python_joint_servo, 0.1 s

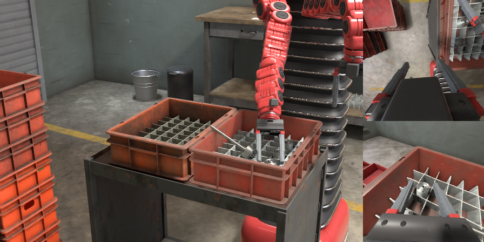R joints -45 21 14 1 -142 5 -28, 832 125 879, 79 33 -52, 38 -93 0, 54. L joints -37 33 33 2 -10 -35 -32, 647 301 1017, 0 0 -100, 0 -100 0, 80. Torso joints 718. Camera 2068 532 1493, -81 -46 -36, -49 87 -2
right.servo_j([-0.789, 0.368, 0.251, 0.026, -2.481, 0.087, -0.484])
right.gripper.move(0.054)
left.servo_j([-0.641, 0.584, 0.579, 0.043, -0.171, -0.604, -0.553])
left.gripper.move(0.080)
torso.move(0.718)

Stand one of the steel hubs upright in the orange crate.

right.servo_j([-0.749, 0.368, 0.225, 0.022, -2.485, 0.078, -0.498])
